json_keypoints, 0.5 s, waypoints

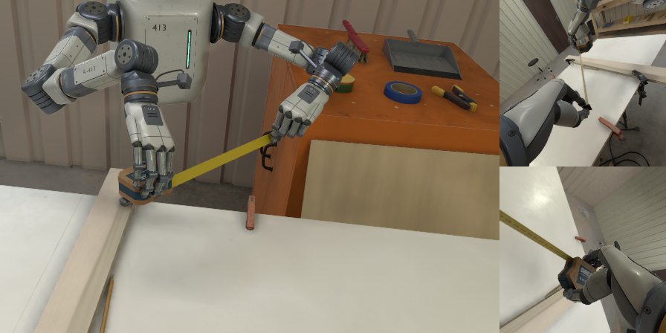R 580 -169 255, 11 -24 -96, 96 26 5, 61, tips 30 8 124, 22 82 126, 5 86 125, -11 89 122, -28 83 109. L 465 152 248, -12 -23 -96, -58 80 -12, 0, tips 16 -43 123, 18 -54 125, 7 -45 63, -10 -42 56, -22 -42 51. Camera 1347 -349 797, -76 38 -53, 37 92 12
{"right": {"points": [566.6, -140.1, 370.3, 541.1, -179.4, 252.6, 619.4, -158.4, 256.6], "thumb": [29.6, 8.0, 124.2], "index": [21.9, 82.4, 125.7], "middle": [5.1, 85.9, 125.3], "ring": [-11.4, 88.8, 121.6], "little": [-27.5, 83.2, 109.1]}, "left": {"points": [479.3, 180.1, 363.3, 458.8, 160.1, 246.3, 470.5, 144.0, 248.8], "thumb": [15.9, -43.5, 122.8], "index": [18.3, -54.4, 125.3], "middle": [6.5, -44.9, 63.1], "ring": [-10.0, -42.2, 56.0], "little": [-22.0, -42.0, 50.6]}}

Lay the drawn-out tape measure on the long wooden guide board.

{"right": {"points": [568.1, -140.3, 372.1, 548.4, -176.9, 254.7, 612.7, -161.1, 257.7], "thumb": [35.8, 34.7, 120.1], "index": [20.5, 69.7, 123.8], "middle": [4.4, 78.7, 124.2], "ring": [-11.1, 87.6, 121.7], "little": [-27.3, 85.0, 109.0]}, "left": {"points": [479.0, 180.5, 363.1, 458.6, 160.0, 246.2, 470.2, 143.8, 248.7], "thumb": [16.4, -58.0, 116.8], "index": [20.3, -36.1, 117.0], "middle": [6.5, -44.9, 62.9], "ring": [-10.1, -43.0, 55.2], "little": [-21.5, -41.5, 50.8]}}
